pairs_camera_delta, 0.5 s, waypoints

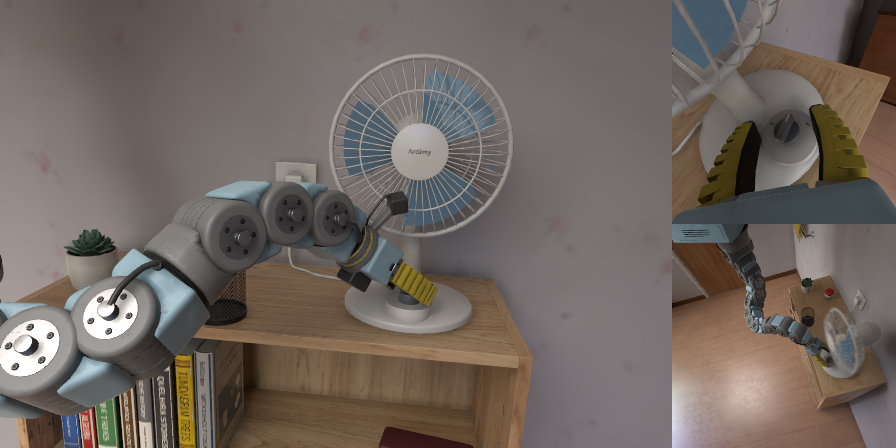R 113 97 749, 63 48 61, 60 21 -77, 58. Base. Camera 1276, 3 -97 -24

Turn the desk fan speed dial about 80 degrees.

position x=-41 y=-7 z=-72 rotation rx=+5.7 ry=+2.7 rz=-1.3 grip=+19
